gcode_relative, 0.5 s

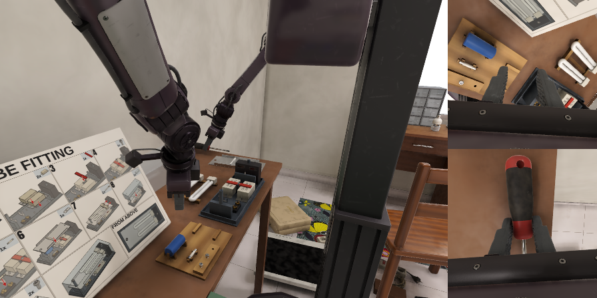R 521 -392 33, 43 6 -90, 13 -99 0, 27. L 290 192 132, 24 -32 -92, 50 -77 40, 39. Base. Camera -16 635 454, 37 -86 -35, -91 -40 2

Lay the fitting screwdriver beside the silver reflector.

T1 G91 G1 X0.0 Y0.0 Z0.0 A0.0 B0.0 C0.0 S16.8
T2 G91 G1 X-11.0 Y11.0 Z-15.6 A3.5 B2.7 C20.3 S39.2
